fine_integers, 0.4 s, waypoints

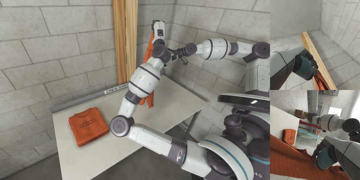R 734 58 597, 84 40 -37, -43 90 0, 0, tips 22 54 150, 29 71 154, 6 68 153. L 756 71 820, 89 -42 -20, -18 8 -98, 0, tips 22 -53 151, 29 -68 154, 6 -66 153. Base. Camera 83 661 1004, 66 -43 -61, -53 -84 2
73413,5823,59671,-4349,19134,2910,0,2239,5410,15010,2946,7086,15374,612,6780,15301,75591,7066,82034,-10840,17013,-13908,0,2166,-5300,15102,2936,-6792,15405,563,-6650,15306,0,0,0

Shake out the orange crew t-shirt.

73391,5833,59683,-4347,19131,2911,0,2435,6907,14412,2898,5721,14858,652,6323,15096,75549,7094,82090,-10830,17006,-13911,0,2432,-7012,14370,2928,-5423,14830,613,-6159,15073,7,8,0
